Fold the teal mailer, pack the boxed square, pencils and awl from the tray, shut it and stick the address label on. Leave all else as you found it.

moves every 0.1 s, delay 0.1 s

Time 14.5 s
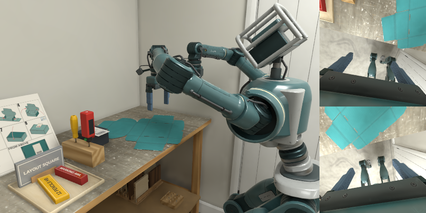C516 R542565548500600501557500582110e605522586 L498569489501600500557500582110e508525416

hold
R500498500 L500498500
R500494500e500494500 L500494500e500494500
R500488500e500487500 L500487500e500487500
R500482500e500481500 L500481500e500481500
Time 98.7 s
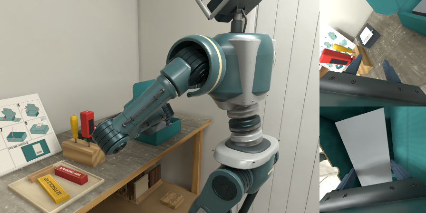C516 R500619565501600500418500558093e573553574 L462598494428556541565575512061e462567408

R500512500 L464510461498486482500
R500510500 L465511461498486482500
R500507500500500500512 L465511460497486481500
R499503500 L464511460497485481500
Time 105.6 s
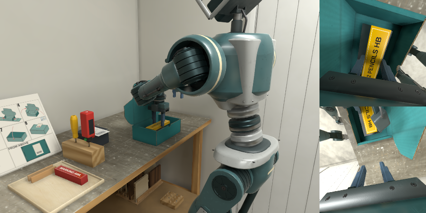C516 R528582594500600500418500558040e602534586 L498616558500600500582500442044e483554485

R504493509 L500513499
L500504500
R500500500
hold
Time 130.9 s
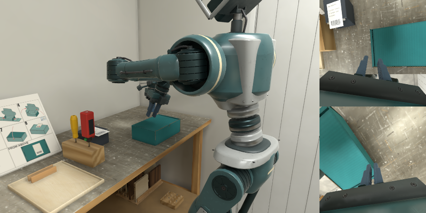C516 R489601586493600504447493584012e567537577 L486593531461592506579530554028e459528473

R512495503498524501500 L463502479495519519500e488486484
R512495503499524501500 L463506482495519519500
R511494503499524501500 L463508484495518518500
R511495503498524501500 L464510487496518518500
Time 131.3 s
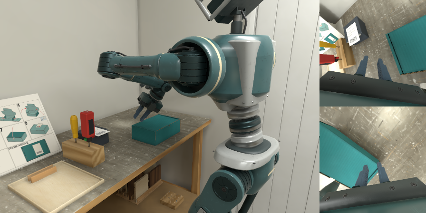C516 R494599588493600505480494598026e573538580 L471594522440579514578555529028e454522466

R512496503498524501500 L464512488496519519500
R512495503498524502500 L465513491496519519500
R512494503499524502500 L465514493495518519500e492508483
R512494503499524501500 L467515495495518518500e492518479
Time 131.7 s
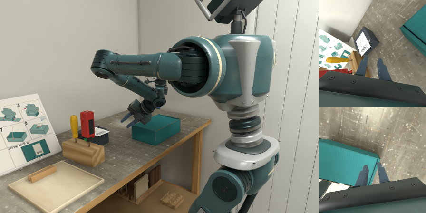C516 R499596589492600505515496599026e578538582 L456598517427562528566575505028e450521460

R511495503498524501500 L467516496496518518500e491521474
R512496503498524501500 L468516498496519518500e493523473
R511495503498522501500 L472514500496518518500e495520476
R507497502499515501500 L483508500497512512500e497512484
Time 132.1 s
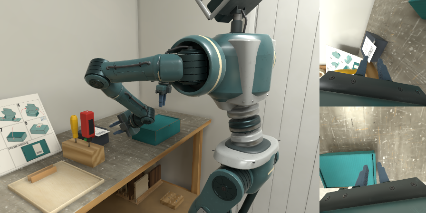C516 R504594590492599506548499588026e583538583 L442605515422544545542589485028e447529450

L494503500e499504494
R500500500
hold
L499501501
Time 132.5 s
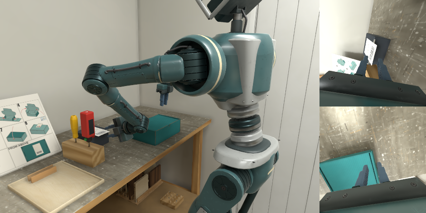C516 R506593591491599506559500580026e585537583 L437607515423538552531593478028e447532446

L493505506501499500500e501507499
L487509510e501513495
L486508510500499500500e501512495
L488503508e501508497
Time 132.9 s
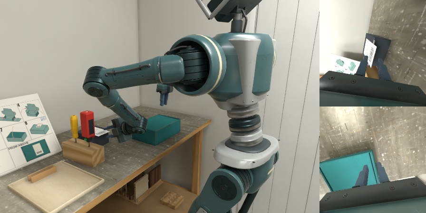C516 R506593591491599506559500581026e585537583 L435609518423537551531593479028e447535445

L490500508e500504497
L490500507e500504496
L494500504
hold
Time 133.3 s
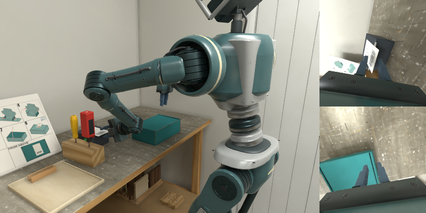C516 R506593591491599506559500581026e585538583 L430610521422537551531593479028e447538444

L500500500
L500500500500500500472
hold
hold
hold
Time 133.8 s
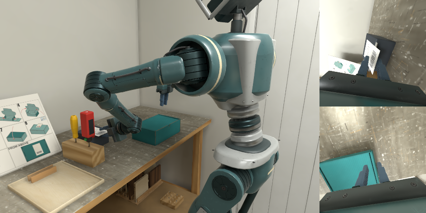C516 R506593591491599506559500581026e585537583 L429610521422537551531593479018e447538444

hold
hold
hold
L501505499
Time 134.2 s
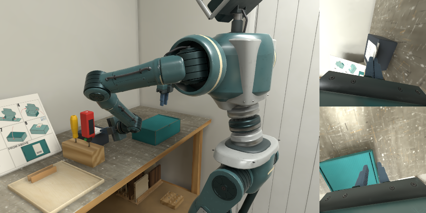C516 R506593591491599506559500581026e585537583 L429609521422536551530593480000e447538444

L501505499499500498500
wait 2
L502494498e498499492
L505481497e495494484
L511463496
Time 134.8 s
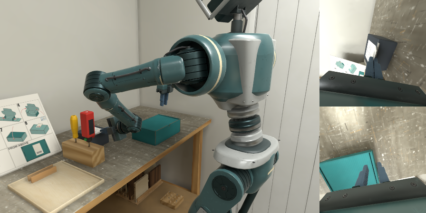C516 R506593591491599506559500581026e585537583 L429608521422536551530593480000e447538443

L516452498
L528458507
L539468517
L546475524500501500500e508498535
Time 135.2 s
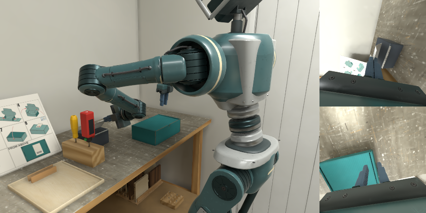C516 R506593591491599506559500581026e585537583 L436591521423538551531593479000e445531439

L548479526e511498541
L549483527e516502545
L550488528500501500500e520506545
L549493529e524510544
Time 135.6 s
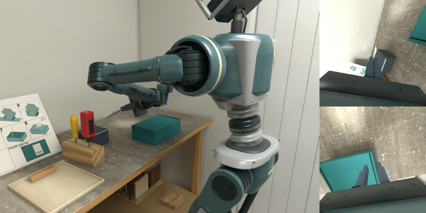C516 R506593591491599506559500581026e585537583 L456582532423538552531593479000e449531455

L550498530500501500500e529511545
L550504529500501500500e533513543
L550508529e537515540
L550513527500501500500e540519535
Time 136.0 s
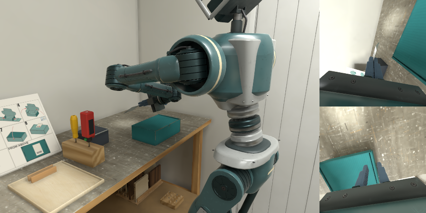C516 R506593591491599506559500581026e585537583 L477581545424538553531593478000e461535474

L550516525500502500500e542518531
L550519523e544518527
L546519521e543517522
L530513513
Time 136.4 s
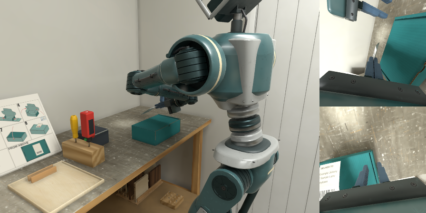C516 R506593591491599506559500581026e585537583 L498587556425538554530593478000e479543488

L510505504501501500500
hold
hold
R493501492 L501512499
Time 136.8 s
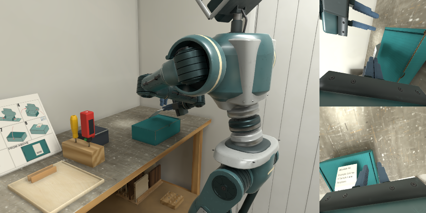C516 R506593591491599506559500581026e585537583 L505590559425537555530593478000e486546491

R485501484 L503523498
R481502479 L503527498
R481502480 L502524498
R482502480 L502522498
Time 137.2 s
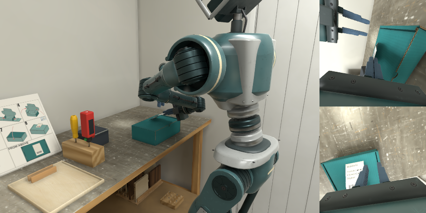C516 R501594585491599506559500581026e580538582 L506598558425537555530593478000e488550490

R482504479 L502519499
R481513477 L501511499
R482523477e480509490 L501504500
R487529484e486510491
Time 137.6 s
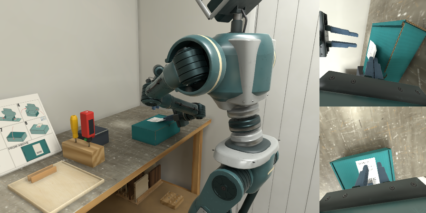C516 R493596576491599506559500581026e572540579 L507605558425537555530593478000e491555489

R493529492 L500500500
R498522498
R500514499
R500506500
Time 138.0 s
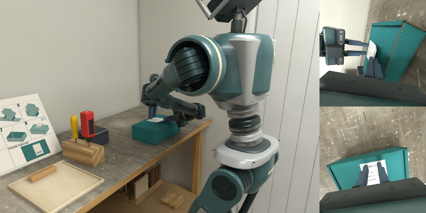C516 R489608572492599506559500581026e568545575 L507606558425537555530593478000e491555489

hold
hold
L500500500500500500510
L500499500500500500509
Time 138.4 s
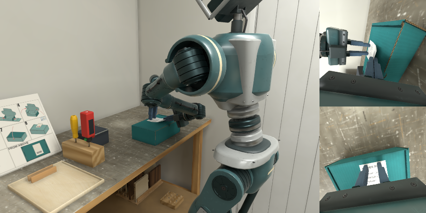C516 R489608572491599506559500581026e568545575 L507605558425537555530593478000e491555489

hold
L502498498
L509497493e502498502
L517498487e506500503
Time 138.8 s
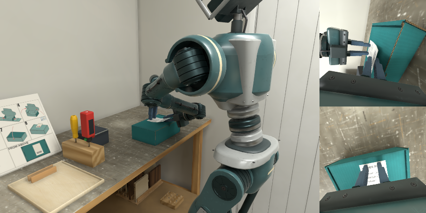C516 R489608572491599507559500581026e568545575 L507605557425537555530593478008e491555489

L526504481e512510499
L527512480499500500492e515523492
L514520490e512528486
R502503499 L498523502e506526484
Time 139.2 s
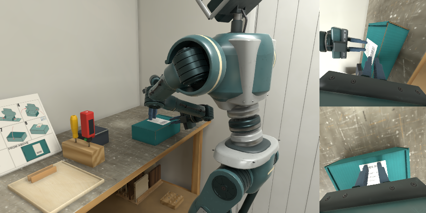C516 R489608572491599506559500581026e568545575 L517607550425538555530593478005e495559489

R508503494 L492517505
R515503489
R519503486
R520503486499500499500
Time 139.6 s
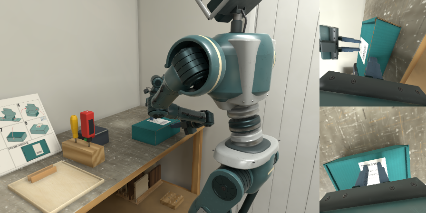C516 R492609570491599507559500581026e571546576 L516613551425538555530593478000e497566485

R520503486
R519503486
R519503486
R519503486
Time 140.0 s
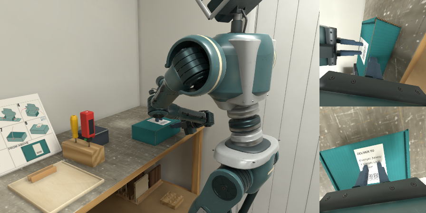C516 R499609564491599507559500581026e577547578 L516613551425538555530593477000e497566485

R520503486
R518503487
R512502492
Re502496502
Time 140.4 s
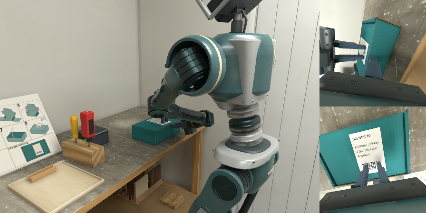C516 R507609559491599507559500581026e582548579 L516613551425538555530593477000e497566485

R501502499
hold
R500499501 L500500500500500500535
R498483504 L504498497
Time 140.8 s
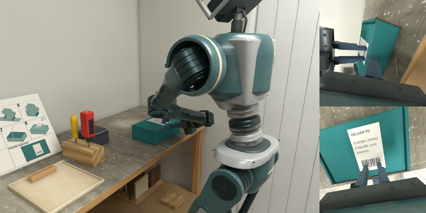C516 R508609558491599506559500581026e583547580 L516613551425538555530593477000e497566485

R496465509500500501519 L507496494e502506496
R498458518501500502500 L511495492e504509494
R503462528502500503500 L511495492e504508495
R506466534503500503500 L511495493e505506496
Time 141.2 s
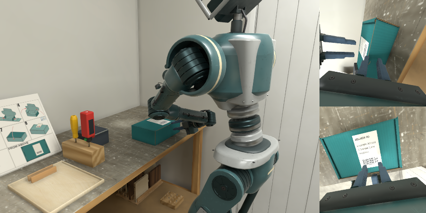C516 R507598562490599507559500581036e584542582 L518612549425538555530593477028e497568483

R507470533503500503500 L510495493e505506496
R504481520502500502500 L506497495
R502493508
R500500501
